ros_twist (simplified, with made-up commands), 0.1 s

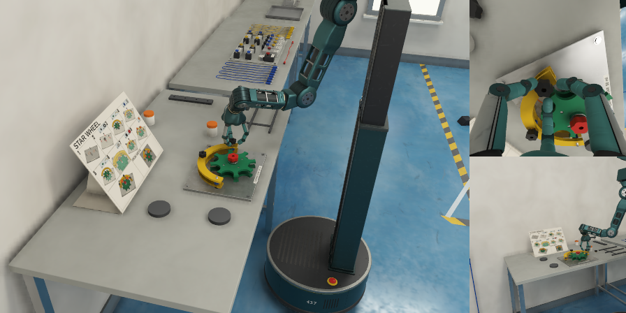R 423 162 80, 0 0 -100, -58 81 0, 36, tips 0 -28 153, 22 13 152, -22 13 152. Base. Camera 71 1688 1053, 18 -81 -56, -97 -23 2

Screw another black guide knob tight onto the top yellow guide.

twist: {linear: {x: 0.000, y: 0.000, z: 0.000}, angular: {x: 0.00, y: 0.00, z: 0.00}}
gripper: {position: 0.043}
thumb: {thumb_x: 0.000, thumb_y: -0.013, thumb_z: -0.007}
index: {index_x: 0.000, index_y: 0.000, index_z: 0.000}
middle: {middle_x: 0.000, middle_y: 0.000, middle_z: 0.000}
cmd_vel: {linear: {x: 0.000, y: 0.000}, angular: {z: 0.00}}
